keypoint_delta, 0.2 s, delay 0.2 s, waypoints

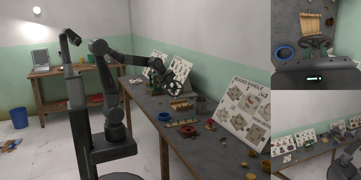R 219 508 1511, 53 83 18, 79 -56 25, 27. Base. Camera 688, -2 32 95, 100 8 0

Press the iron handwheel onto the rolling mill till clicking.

R501501583478487560438521545 B500499500
